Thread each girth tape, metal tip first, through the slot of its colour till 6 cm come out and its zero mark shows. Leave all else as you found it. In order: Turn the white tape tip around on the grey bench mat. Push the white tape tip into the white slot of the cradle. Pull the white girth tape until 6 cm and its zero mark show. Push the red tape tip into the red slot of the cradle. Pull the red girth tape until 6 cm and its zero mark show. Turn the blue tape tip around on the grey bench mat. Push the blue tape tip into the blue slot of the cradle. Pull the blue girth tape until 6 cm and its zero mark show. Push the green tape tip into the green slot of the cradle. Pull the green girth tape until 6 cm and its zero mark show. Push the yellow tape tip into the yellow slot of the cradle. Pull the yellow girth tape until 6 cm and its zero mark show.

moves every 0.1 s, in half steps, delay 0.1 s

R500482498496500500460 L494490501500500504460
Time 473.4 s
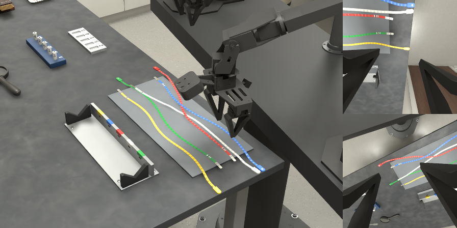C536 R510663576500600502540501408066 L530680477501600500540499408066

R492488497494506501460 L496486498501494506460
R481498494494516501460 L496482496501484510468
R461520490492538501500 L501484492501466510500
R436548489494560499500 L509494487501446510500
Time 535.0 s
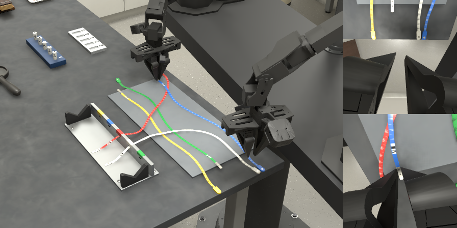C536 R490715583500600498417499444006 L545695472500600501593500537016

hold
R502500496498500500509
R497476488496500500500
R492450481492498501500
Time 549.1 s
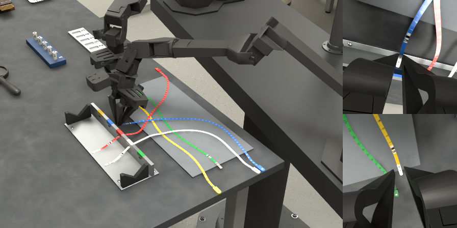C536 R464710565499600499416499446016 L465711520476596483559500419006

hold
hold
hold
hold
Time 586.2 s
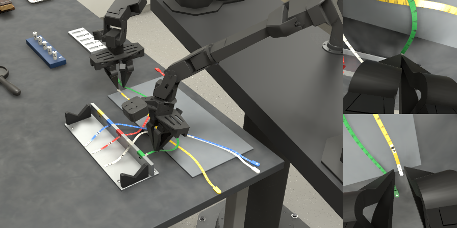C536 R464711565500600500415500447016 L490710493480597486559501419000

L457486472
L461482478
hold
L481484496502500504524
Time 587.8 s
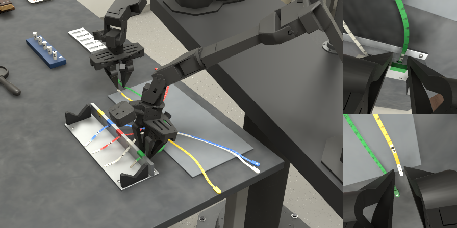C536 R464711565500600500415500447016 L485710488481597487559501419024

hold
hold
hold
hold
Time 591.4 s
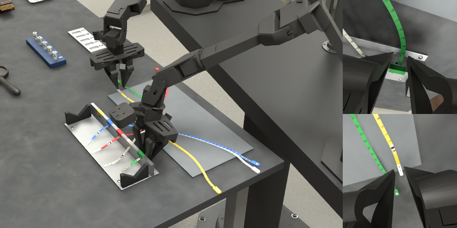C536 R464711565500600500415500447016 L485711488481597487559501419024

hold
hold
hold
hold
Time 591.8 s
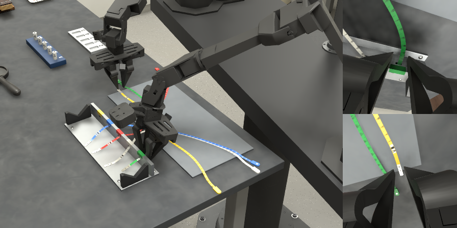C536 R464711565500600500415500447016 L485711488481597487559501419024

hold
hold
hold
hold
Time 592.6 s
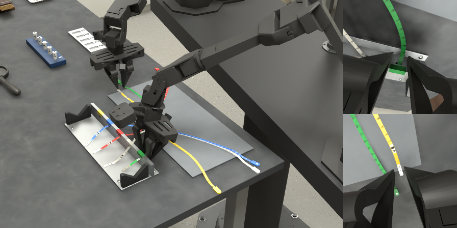C536 R464711565500600500415500447016 L485711488481597487559501419024

hold
hold
hold
hold
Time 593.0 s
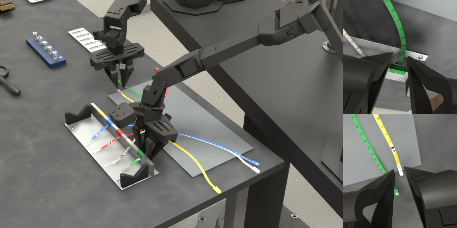C536 R464711565500600500415500447016 L485711488481597487559501419024

hold
hold
hold
hold
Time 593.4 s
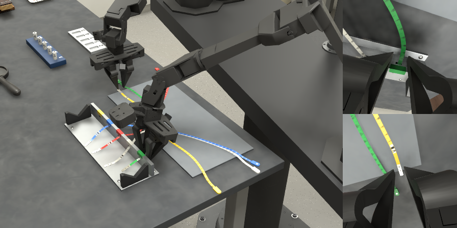C536 R464711565500600500415500447016 L485711488481597487559501419024

hold
L494476505501498506500
L501468512501494508500
L512468521501480508500
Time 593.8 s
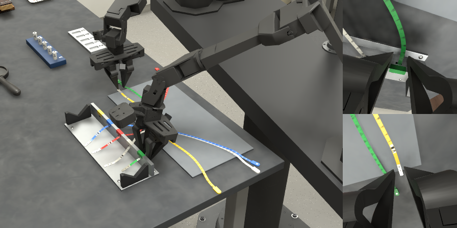C536 R464711565500600500415500447016 L485711488481597487559501420024

L519466530501468508500
L516472533501462506500
L513482527498464504476
L506484517498476502500
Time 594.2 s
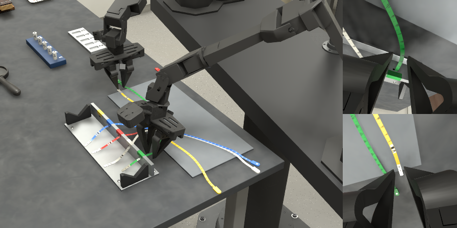C536 R464711565500600500415500447016 L489712492484597484573501432024

hold
hold
hold
hold
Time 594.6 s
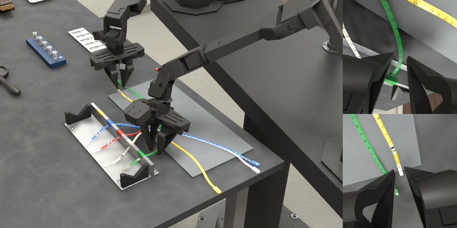C536 R464711565500600500415500447016 L491712493486597482578500438000

L488484501501504506500
L492478499501530508500
L494472499501554510500
L496468496501552510500
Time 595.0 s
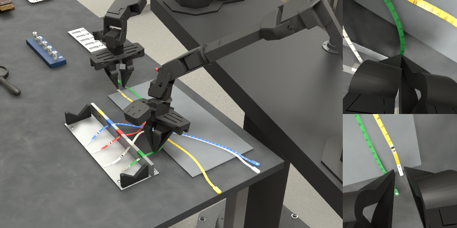C536 R464711565500600500415500447016 L491713493485597483573499431000

L489462495
L483472494503508508500
L475482489502502504500
L462480482
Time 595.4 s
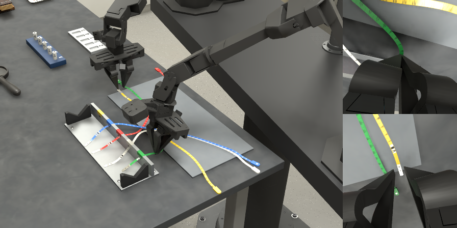C536 R464711565500600500415500447016 L491712493481597486559500419000

L453480475
L457482474
L464482480
hold
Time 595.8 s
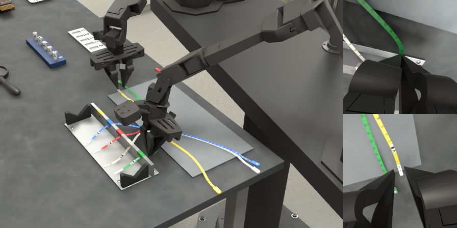C536 R464711565500600500415500447016 L486711489481597487559500419000

L481484496500500504524
hold
hold
hold
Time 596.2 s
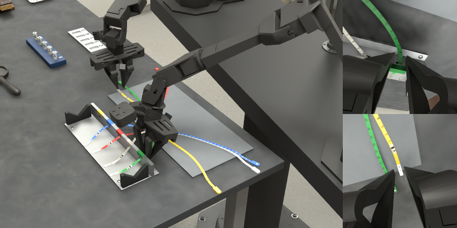C536 R464711565500600500415500447016 L485711488481597487559500419024

hold
hold
hold
hold
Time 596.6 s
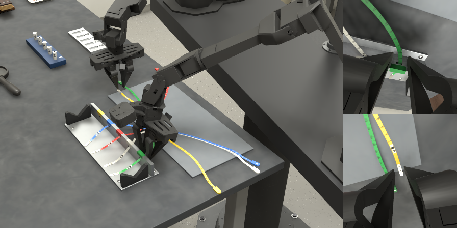C536 R464711565500600500415500447016 L485711488481597487559500419024

hold
hold
hold
hold
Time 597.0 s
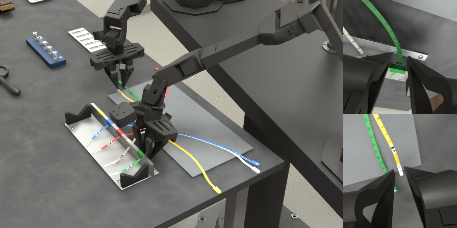C536 R464711565500600500415500447016 L485711488481597487559500419024

hold
hold
hold
hold
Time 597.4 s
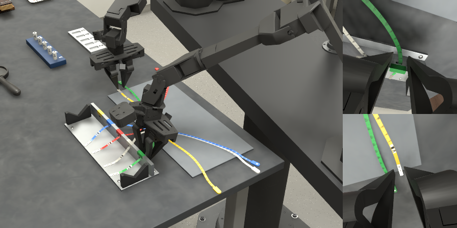C536 R464711565500600500415500447016 L485711488481597487559500419024

hold
hold
hold
hold
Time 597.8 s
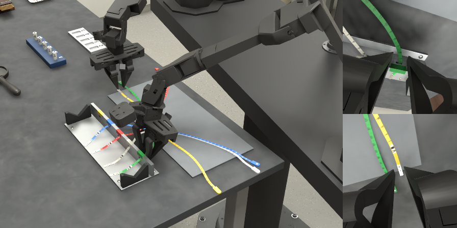C536 R464711565500600500415500447016 L485711488481597487559500419024

hold
hold
hold
hold
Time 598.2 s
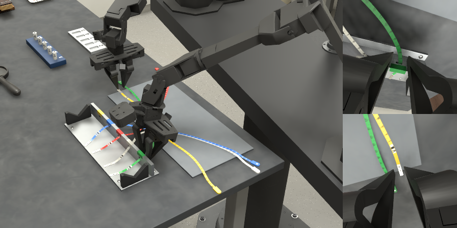C536 R464711565500600500415500447016 L485711488481597487559500419024

hold
hold
hold
hold
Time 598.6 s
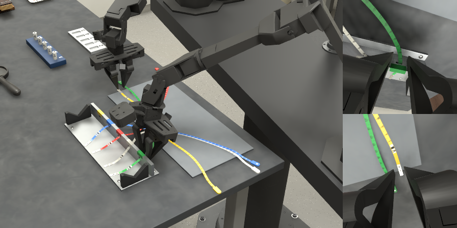C536 R464711565500600500415500447016 L485711488481597487559500419024

hold
hold
hold
hold
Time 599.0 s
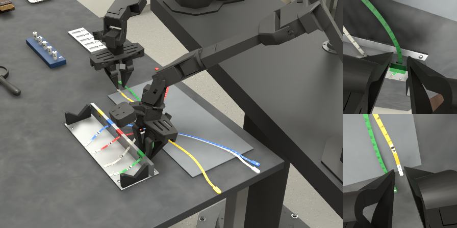C536 R464711565500600500415500447016 L485711488481597487559500419024

hold
hold
hold
hold
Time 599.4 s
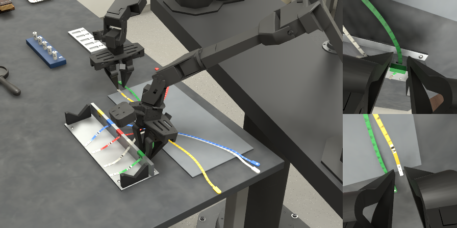C536 R464711565500600500415500447016 L485711488481597487559500419024

hold
hold
hold
hold
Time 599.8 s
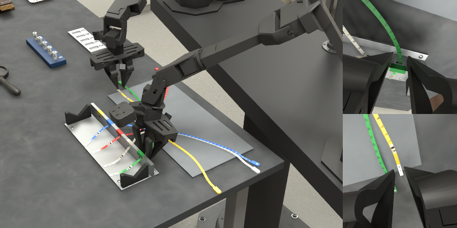C536 R464711565500600500415500447016 L485711488481597487559500419024

hold
hold
hold
hold
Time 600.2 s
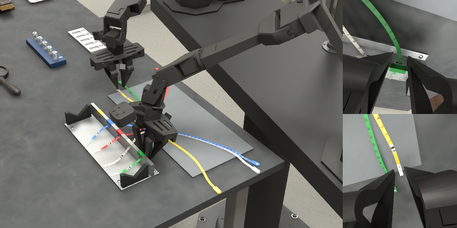C536 R464711565500600500415500447016 L485711488481597487559500419024

hold
hold
hold
hold
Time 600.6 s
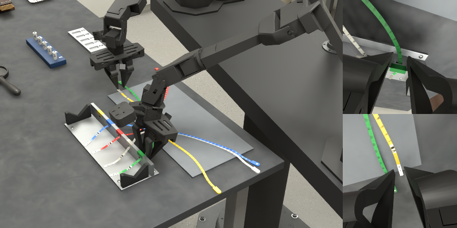C536 R464711565500600500415500447016 L485711488481597487559500419024

hold
hold
hold
hold
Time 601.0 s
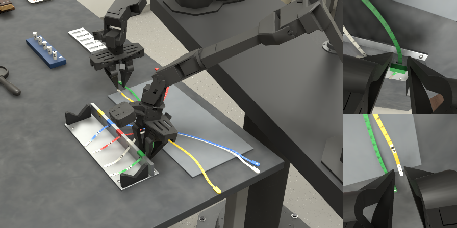C536 R464711565500600500415500447016 L485711488481597487559500419024

hold
hold
R499492492 L492468503501500506500
R501504494 L498450504501502506540
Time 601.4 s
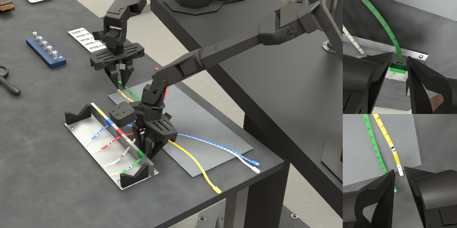C536 R464711565500600500415500447016 L485711488481597487559500419024

R502514496 L509430505503508506540
R504520496496500500500 L523412504503514506540
R504516496 L545400505504526504540
R502510496 L565398503506534499540
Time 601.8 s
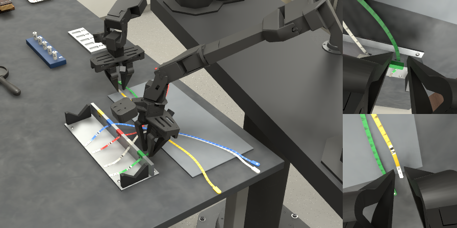C536 R464714565499600499415499447016 L488706488481597488554500416024

R502502496 L585396503507544493540
R502502496498500500497 L599398500507550491514
L604402497507554489500
R502502496498500500497 L608408498507556489500
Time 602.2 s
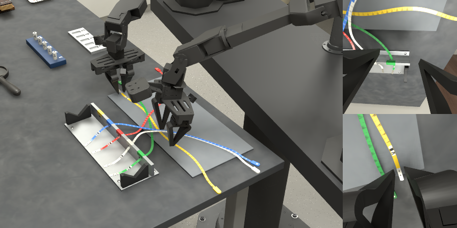C536 R464715565500600499415499447015 L502693489485599495530500405065

L610412498505556487500
R502502496498500500497 L609416500503556488500
L603422501501552488500
R502502496498500500497 L593430502501548490500
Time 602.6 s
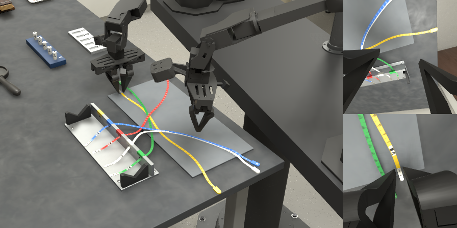C536 R464715565500600499415499447013 L519682489494600501497501400065

L575444502499536494500
R502502496498500500497 L557456502500526496500
L534470500500514500500
R502502496498500500497
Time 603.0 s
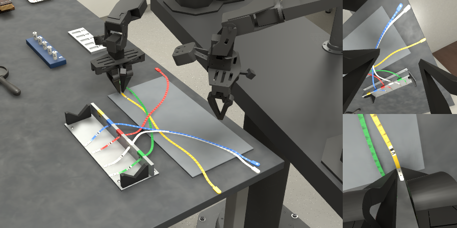C536 R464715565500600499415499447008 L530675489500600501478501403065

hold
R495476490494500503500 L492492501500498504500
hold
hold
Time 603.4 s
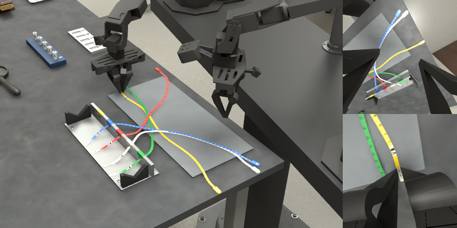C536 R464715565500600499415499447006 L531675489500600501477501403065

R495476490494500503507 L492492501500500504500
hold
hold
hold
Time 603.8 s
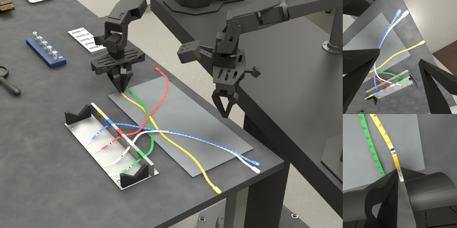C536 R464715565500600499415499447006 L531675489500600501477501403065

R495476490494500503509
hold
R495476490494500503509
hold
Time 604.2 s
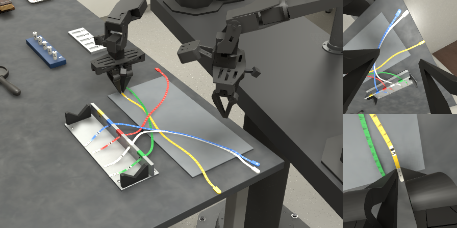C536 R464715565500600499415499447006 L531675489500600501477501403065

hold
R495470490494500503509
R490446481490500505500
R487424473487496507500
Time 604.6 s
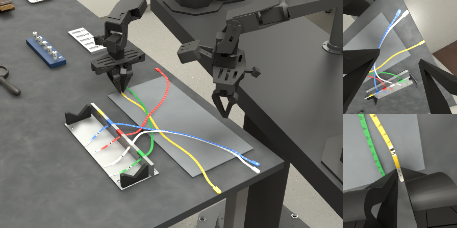C536 R464715565500600499415499447006 L531675489500600501477501403065

R491424471489484507500
R497432470495470509500
R504436463499448510500
R511440457503428514500
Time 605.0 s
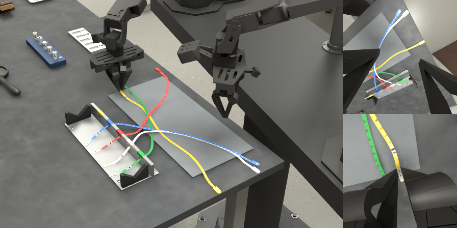C536 R463709562497600498424497436006 L531675489500600501477501403065

R521458450508410517500
R526468443509402523500
R531472436507398529500
R535472430502396536500
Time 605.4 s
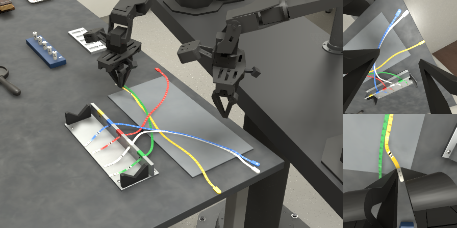C536 R467706555488599500468496405006 L531675489500600501477501403065

R536462426496396543500
R532452420489398545500
R520454423483402550500
R502452425475408551500
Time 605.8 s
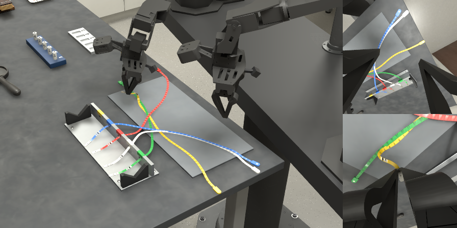C536 R472707547472596491520497402006 L531675489500600501477501403065

R478470430471420547500
R457494438472434541500
R443496442475454531500
R434484447478472522500
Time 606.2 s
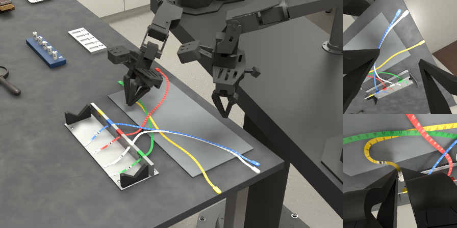C536 R470709537460585466561497421006 L531675489500600501477501403065

R437488458
R448488467
R465482472
R478480478
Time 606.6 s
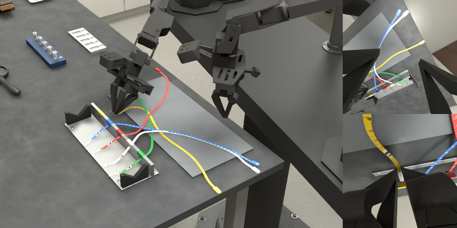C536 R461710532458580458568497427006 L531675489500600501477501403065

R486478481
hold
hold
hold
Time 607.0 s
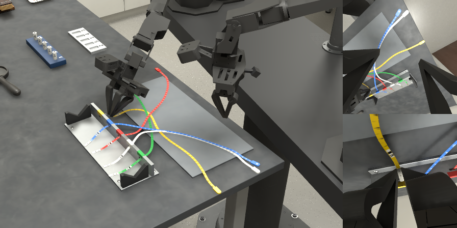C536 R460711530458580457568497427006 L531675489500600501477501403065

hold
hold
hold
hold
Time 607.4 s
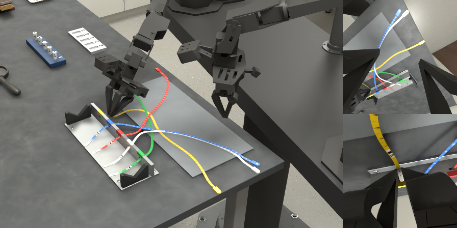C536 R460710530458580457568497427006 L531675489500600501477501403065

hold
hold
hold
hold
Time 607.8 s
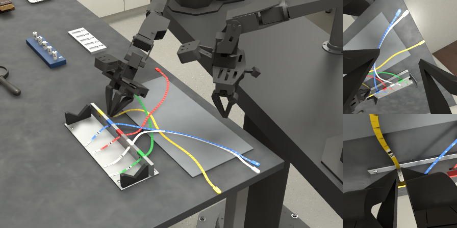C536 R460710530458580457568497427006 L531675489500600501477501403065

hold
hold
hold
hold
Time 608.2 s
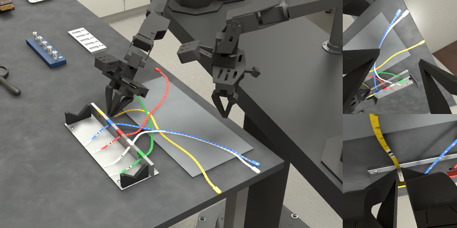C536 R460710530458580457568497427006 L531675489500600501477501403065

hold
hold
hold
R493466493492500503500
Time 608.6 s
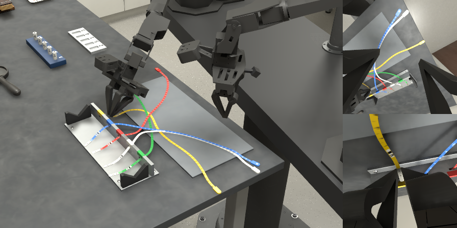C536 R460710530458580457568497427006 L531675489500600501477501403065

R495458494490502505500
R496462496491502507500
R494462497491502509500
R491464493493500509500
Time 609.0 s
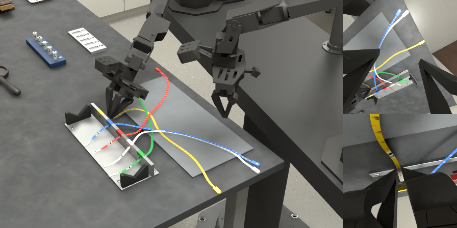C536 R459713531457580459567498426006 L531675489500600501477501403065

R491470487495500507500
R493470487
hold
hold
